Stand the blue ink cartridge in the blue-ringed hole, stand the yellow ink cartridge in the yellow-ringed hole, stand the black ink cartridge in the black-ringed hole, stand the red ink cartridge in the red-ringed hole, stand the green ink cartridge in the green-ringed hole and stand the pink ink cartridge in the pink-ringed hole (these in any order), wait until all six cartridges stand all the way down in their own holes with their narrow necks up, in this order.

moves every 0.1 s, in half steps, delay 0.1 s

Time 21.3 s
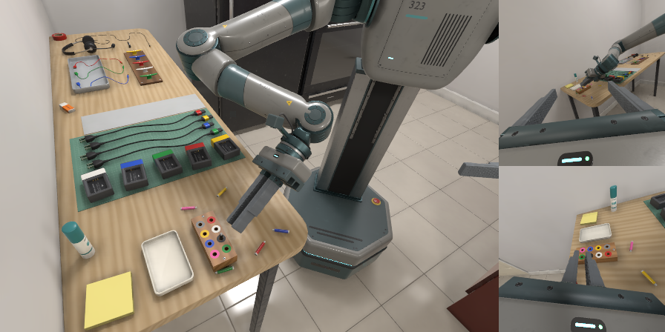C544 R498613324443558442471552580016e473567418 L595576316401507514514508599128e715611360

R531486496458564424500
R527488496460566425500
R527490496461570426500
R523492498463574427500
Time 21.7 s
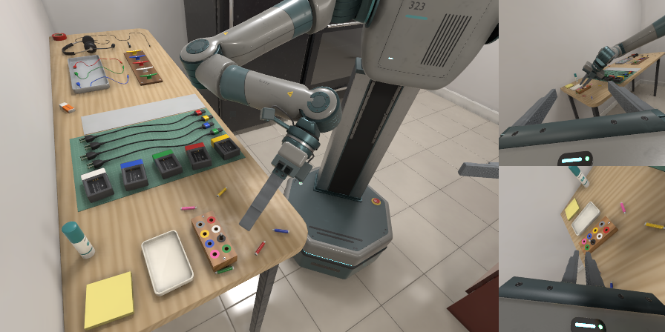C544 R503611323451569447529571564016e475573417 L595576316401507514514508599128e714611360

R523494498465576428500
R521498499469578430500
R521502499470580431500
R520506501473582434500
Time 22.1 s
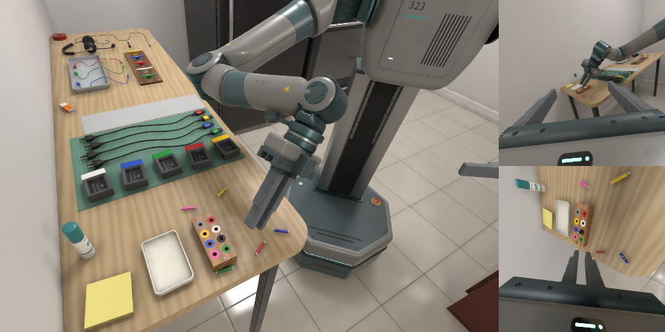C544 R507610322460578453579556525016e480581415 L595576316401507514514508599128e715611360

R520510501477584436500
R517518502480588438500e540550484
R516526504483586442500e525532490
R513538505486572452500e518526500
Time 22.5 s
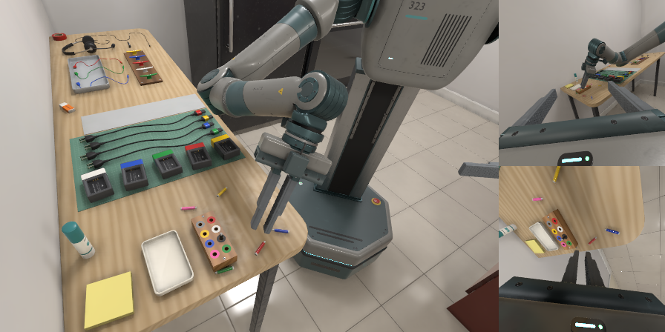C544 R510613322470586460594521474016e486589413 L595576316401507514514508599128e715611360

R509546505491554466500e514528507
R507544504494532481500
R504534502
R502518501
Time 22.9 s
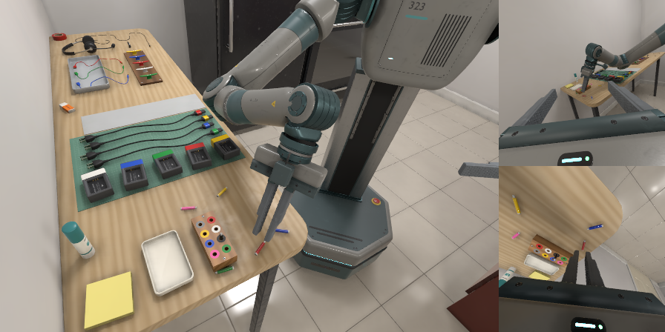C544 R511620322475590463584501445016e488594414 L595576316401507514514508599128e715611360

hold
hold
hold
hold
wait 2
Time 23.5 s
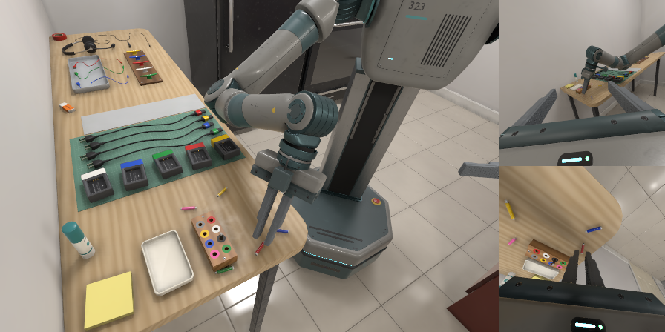C544 R511622322475590463583501445016e488594415 L595576316401507514514508599128e715611360

hold
hold
R499498502
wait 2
R501508503
R502516501
R502524501501498498500
R502526501
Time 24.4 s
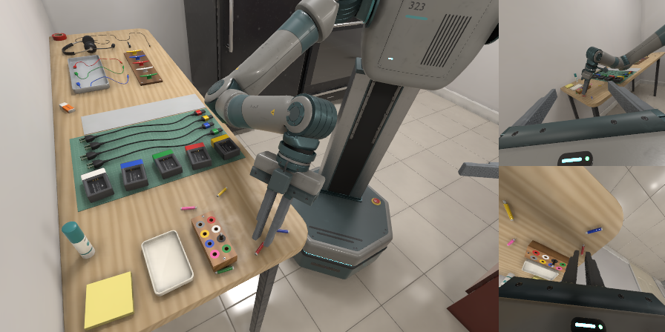C544 R511625322475590463583500445016e489595415 L595576316401507514514508599128e715611360

R499524502
R500518500
R500512500
R502508501
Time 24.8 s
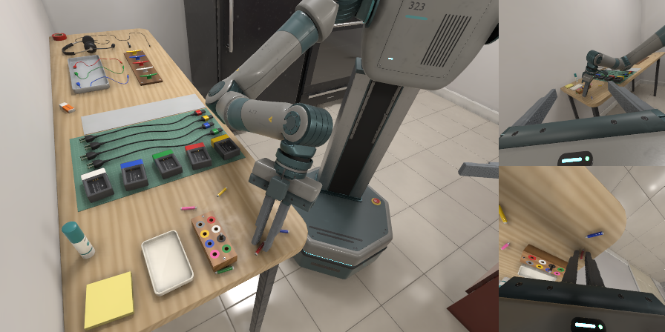C544 R511628322476590464584500445016e489597417 L595576316401507514514508599128e715611360

hold
hold
R501500503500500500484
hold
hold
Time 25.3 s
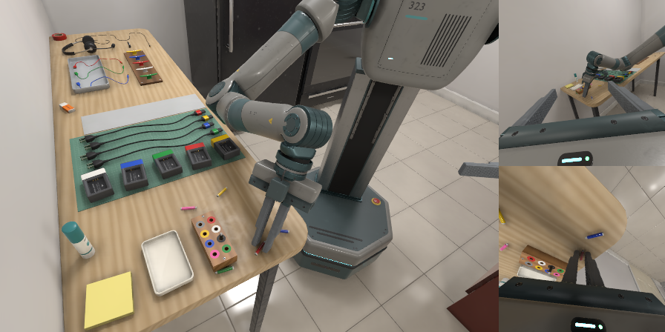C544 R511629322476590463584500445006e489597417 L595576316401507514514508599128e715611360

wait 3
R501498503
R499482502500498500500
R499464502501494503500
R495444504506480510500
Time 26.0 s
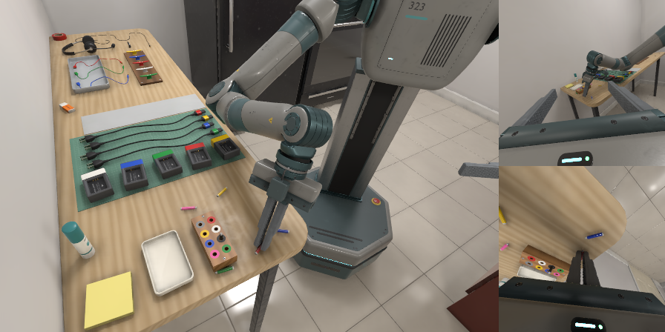C544 R511627322476590463584500446006e488596417 L595576316401507514514508599128e714611360

R492436507512464520500
R486440511521442529500
R480452512528424537500
R477464515533412542500
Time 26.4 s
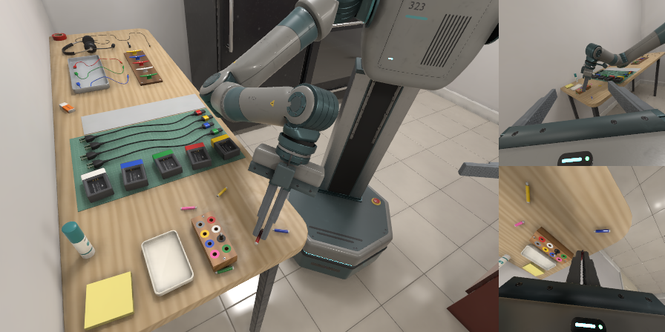C544 R509617323473590465595519474006e484587414 L595576316401507514514508599128e715611360

R475476519534408542500
R474482520536408543500
R475488523539408542500
R475490523540408541500
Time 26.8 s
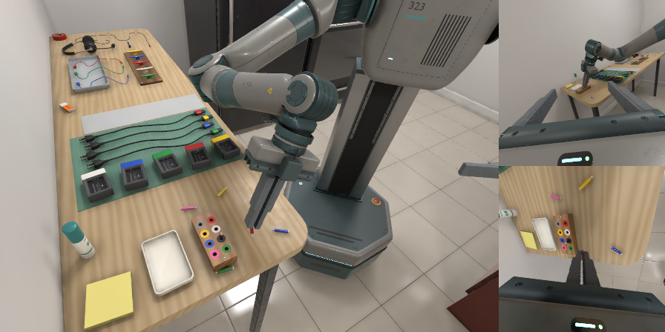C544 R504614326468589468585542533006e478576414 L595576316401507514514508599128e715611360

R474492525541408539500
R473494527543408540500
R470496527543408538500
R469498529545408539500
